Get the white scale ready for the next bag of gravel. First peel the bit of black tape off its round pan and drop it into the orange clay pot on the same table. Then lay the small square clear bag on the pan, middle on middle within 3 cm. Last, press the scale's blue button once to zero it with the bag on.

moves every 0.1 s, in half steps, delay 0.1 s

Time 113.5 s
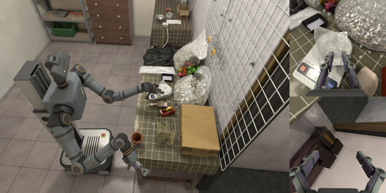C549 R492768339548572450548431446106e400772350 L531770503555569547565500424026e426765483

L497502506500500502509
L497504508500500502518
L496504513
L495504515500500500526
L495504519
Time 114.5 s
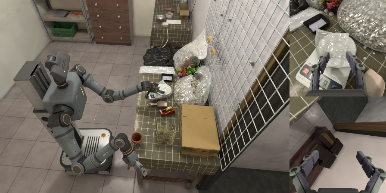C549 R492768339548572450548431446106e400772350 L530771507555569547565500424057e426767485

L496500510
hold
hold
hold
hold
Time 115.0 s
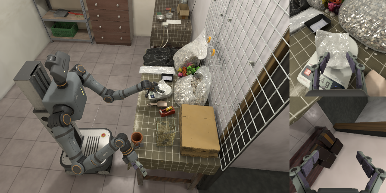C549 R492768338548572450548431446106e400772350 L530771509555569547565500424057e426767486

L498494502
L498484502
L498468502
L500452502
L502442502
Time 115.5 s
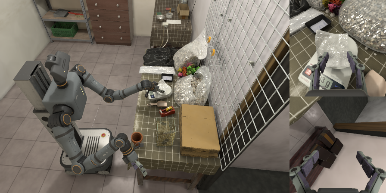C549 R492768339548572450548431446106e400772350 L530770509555569547565500424058e426767486

L503440505
L503448507
L503458507
L501474504
hold
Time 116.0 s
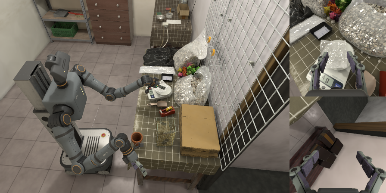C549 R492768339548572450548431446106e400772350 L531759509555569547565500424058e430762487

hold
hold
L494498499500504500496
L487498496500512500486
L477500490500522502500
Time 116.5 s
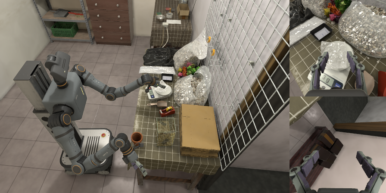C549 R492768338548572450548431446106e400772350 L531757509555569547564500423054e431761487

L470500485498530502484
L465500480497538504500
L461500477497542504481
L459502477499544504500
L458504474500546502481
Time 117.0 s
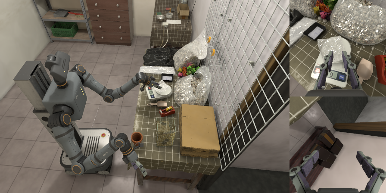C549 R492768338548572450548431446106e400772350 L525758505563571532544500410023e426767487

L456510474499546504500
L454516474497546504492
L452528473497542504500
L452538471497538504495
L459540477500530502500
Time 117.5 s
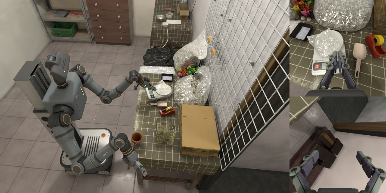C549 R492768339548572450548431446106e400772350 L515761499568572510514500401002e419775490

L469534482500522502500
L481522491
L490512496498506502500
hold
hold
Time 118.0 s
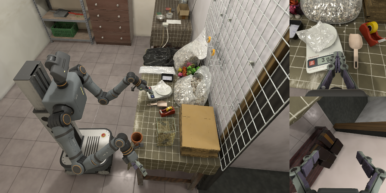C549 R492768339548572450548431446106e400772350 L511767496568573501502500400000e412780492

hold
hold
L504508501
L508520501
L510528502
L508528501
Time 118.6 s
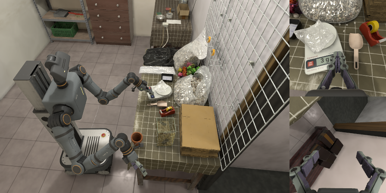C549 R492768339548572450548431446106e400772350 L512769496568573501501500400000e412780492

L504524501
L500522500
L498518502
L498518502
hold
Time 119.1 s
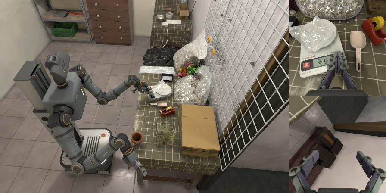C549 R492768338548572450548431446106e400772350 L513774496568573501501500400000e410782493

hold
hold
L498498502
L498484502
L495462503
L491442505500502500517
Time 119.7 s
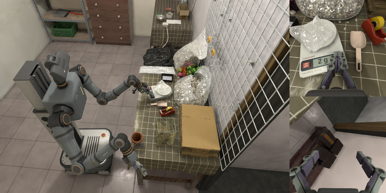C549 R492768338548572450548431446106e400772350 L513773496569573501501500400000e410782493

L478430508501504496500
L465430514501508492540
L448430521500512490540
L436428527500516488540
L432430529498516487540
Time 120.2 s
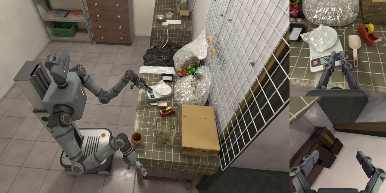C549 R492768338548572450548431446106e400772350 L508761498571571498498500400020e413780496

L437436525500516488540
L450450520500512490540
L465464516499508494528
L478480508
hold
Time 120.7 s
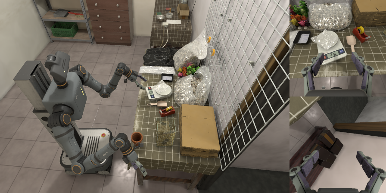C549 R492768339548572450548431446106e400772350 L496749503576565491488501401089e411781513

L496496501500502500500
hold
hold
hold
hold
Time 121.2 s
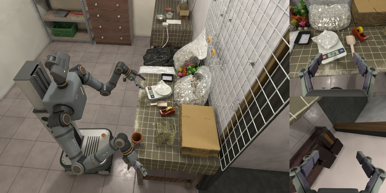C549 R492768339548572450548431446106e400772350 L495748503576565490487500401090e411780516

hold
hold
hold
hold
hold
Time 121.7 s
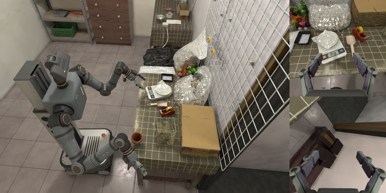C549 R492768339548572450548431446106e400772350 L495748503576565490487500401090e411780516

hold
hold
hold
hold
hold
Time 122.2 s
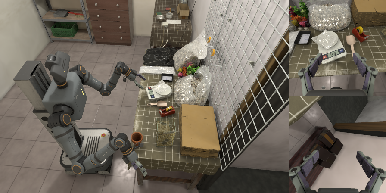C549 R492768339548572450548431446106e400772350 L495748503576565490487500401090e411780516

done
